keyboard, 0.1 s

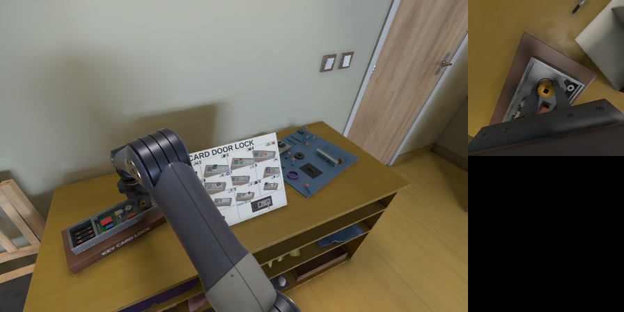R -338 667 526, 0 100 -1, 99 0 -12, 31. Base. Camera 734, 0 64 77, 100 0 0

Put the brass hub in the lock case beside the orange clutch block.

> f1 z15
